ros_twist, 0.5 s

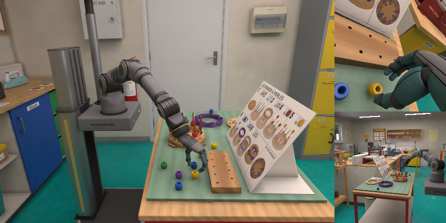R 480 -488 60, -1 0 -100, 77 -63 0, 35, tips 12 15 105, 20 63 106, 5 63 106. Base. Camera 438 -1157 495, -7 94 -33, 100 6 -3

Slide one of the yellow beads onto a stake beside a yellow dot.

twist: {linear: {x: -0.004, y: -0.003, z: -0.053}, angular: {x: 0.01, y: -0.02, z: 0.00}}
gripper: {position: 0.035}
thumb: {thumb_x: 0.000, thumb_y: 0.000, thumb_z: 0.000}
index: {index_x: 0.000, index_y: 0.000, index_z: 0.000}
middle: {middle_x: 0.000, middle_y: 0.000, middle_z: 0.000}
cmd_vel: {linear: {x: 0.000, y: 0.000}, angular: {z: 0.000}}
